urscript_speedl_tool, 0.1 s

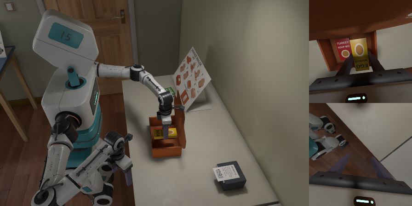R -171 978 582, 0 100 0, 74 0 -67, 89. L 39 1029 882, 0 100 0, 9 0 -100, 57. Base. Camera 1156, -1 67 74, 100 2 0

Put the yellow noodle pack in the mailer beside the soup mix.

speedl(in_tool([0.000, 0.000, 0.000, 0.00, 0.00, 0.00]), a=5) # right
rq_move(78) # right
speedl(in_tool([0.010, -0.002, 0.022, 0.00, 0.00, 0.00]), a=5) # left
rq_move(149) # left
set_base([0.000, 0.000, 0.00])
